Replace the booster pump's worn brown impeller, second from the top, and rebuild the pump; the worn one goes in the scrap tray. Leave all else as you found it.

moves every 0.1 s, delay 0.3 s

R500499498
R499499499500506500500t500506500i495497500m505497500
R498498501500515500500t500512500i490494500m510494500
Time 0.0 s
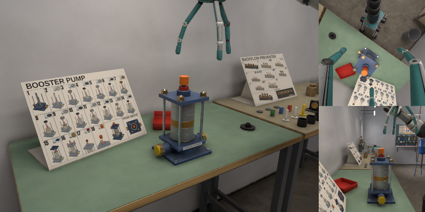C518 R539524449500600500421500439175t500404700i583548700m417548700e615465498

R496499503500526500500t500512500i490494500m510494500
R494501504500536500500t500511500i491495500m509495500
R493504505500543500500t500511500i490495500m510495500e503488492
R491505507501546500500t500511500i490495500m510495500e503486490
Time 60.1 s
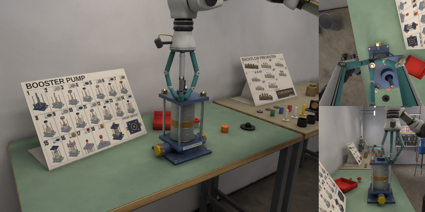C518 R519559449500600500513500599018t500485699i514507700m486508700e601471487

Ri478488490m522487490
hold
R501498499501492500500
R501498498500477500500
R501498498500459500500m521488491e498513509
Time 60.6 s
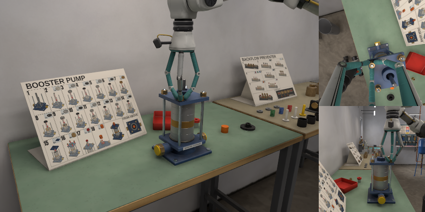C518 R519559449500600500518500598014t500487698i512506699m488507699e602470487

R501498499500443500500
R501498499500433501500e496520512
R501498499500429500500
R501498499500428500500e496521510
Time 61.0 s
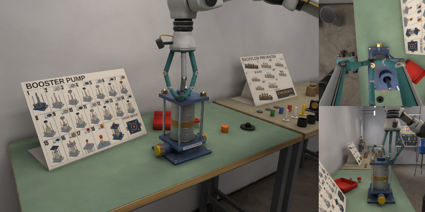C518 R519559449500600500489500599014t500487698i511506699m488507699e601472488

R500498499500427500500
R500498499500427500500e496521508
R500498499500427500500
R500498499500427500500i480488491m523490491e497516505
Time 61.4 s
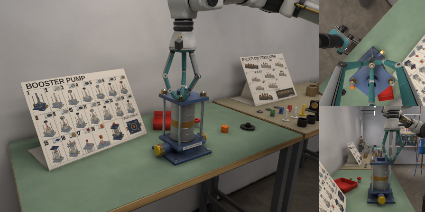C518 R519559449500600500420500560014t500487698i511506699m488506699e600479492

R500498499500427500500
R500498499500427500500
R500498499500427500500e497517504
R500498499500427500500
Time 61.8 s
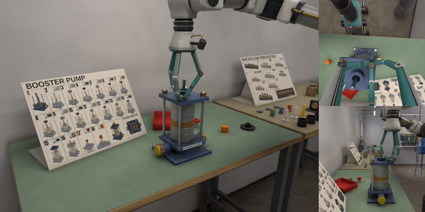C518 R519559449500600500402500479014t500487698i511506699m488506699e599486495

R500498498500427500500e497514502
R500498498500427500500
R500498498500427500500e498511502
R500498498500427500500
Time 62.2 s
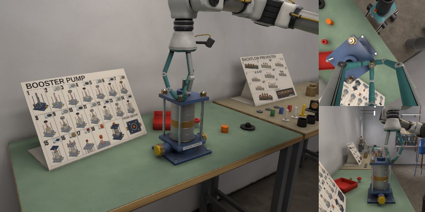C518 R519559450500600500451500413014t500487698i511506699m488507699e598491496

R500498498500427500500
R500498498500427500500e498512501
R500498498500427500500
R500498498500427500500e498509500
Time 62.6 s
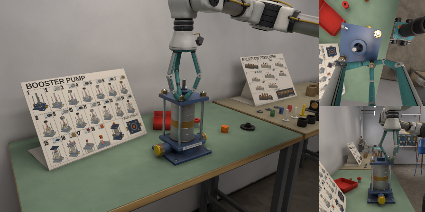C518 R519559450500600500533500406014t500487698i511506699m488507699e598495497

R500498497500427501500t500511496i482490492m518492492
R500498497500427501500e498508500
R500498498500427500500t500512496i481490492m519491492
R500498498500446500500t500506498i490495496m510495496
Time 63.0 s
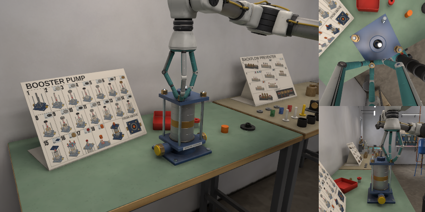C518 R519559450500600500593500463014t500487698i512506699m488507699e597499497

R500498498500481500500t500501500i499500500m500499500
R501498498500519500500t500499500i501500500m499500500e501495500
R501499498500547500500t500498500i501500500m499501500
R501499498500562500500t500498500i501501500m499501500
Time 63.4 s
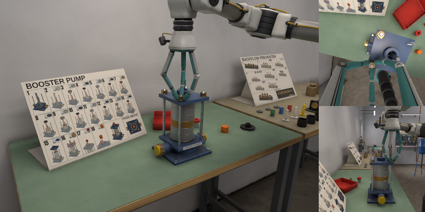C518 R519559450500600500594500535015t500487698i512507699m488507699e596502497

R500500499500569500500t500498500i501501500m498501500
R500499499500571500500t500498500i500501499e501490499
R500499499500572500500i499501499
R501499499500572500500t500500499
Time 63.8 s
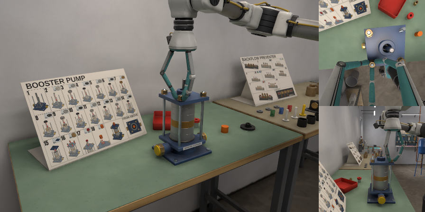C518 R519559449500600500599500485020t500484698i516507700m486509699e597500497

R501499499500571499500t500499500i501502500m498501500e501489498
R500499499500571499500t500498501
R500499499500571499500
R500499499500572500500i501500501e501489498
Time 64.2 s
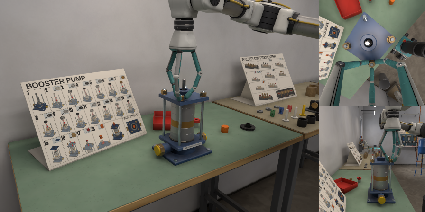C518 R519559449499600500555500417022t500483698i515508699m485509699e597497497

R501500499500572500500
R500499499500572500500
R501499499500571500500e502486497
R500499499500571500500
